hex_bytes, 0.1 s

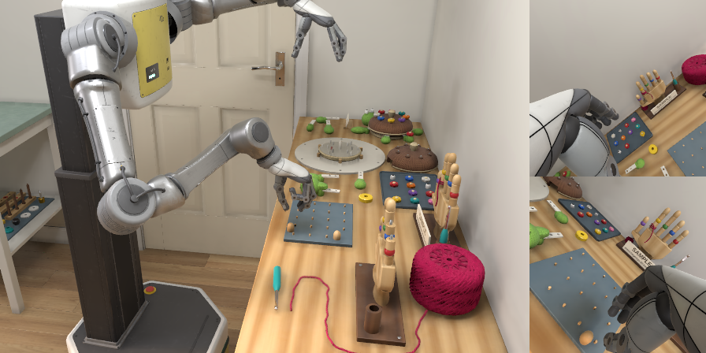R 75 636 1162, 1 100 -1, 99 -1 10, 21, tips 16 32 134, 26 70 136, 7 69 135, -11 44 71. L 141 292 1377, 0 100 0, -98 0 22, 104, tips 9 10 133, 25 -112 135, 6 -113 135, -11 -113 131. Base. Camera 731, 0 43 90, 100 0 0

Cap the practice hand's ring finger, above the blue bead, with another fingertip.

8237F184F800800800CB0800800800800800800800800800800800800800800800800800800000800800800800800800800800800800800800800800800
